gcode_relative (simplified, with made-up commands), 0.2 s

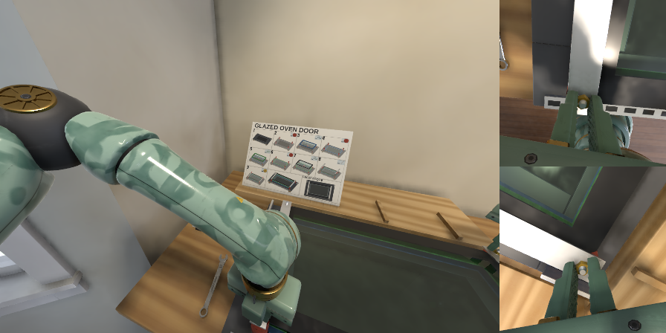R 463 -651 132, 0 0 -100, 93 37 0, 13. L 337 -22 131, 1 0 -100, -45 -89 0, 13. Base. Head 0 30. Camera 197 0 535, 87 0 -50, 0 -100 0

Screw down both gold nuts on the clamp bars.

T1 G91 G1 X0.2 Y-0.9 Z-0.2 A0.4 B0.3 C-22.7 S11.5
T2 G91 G1 X0.0 Y0.0 Z0.0 A0.1 B0.0 C-22.5 S10.8
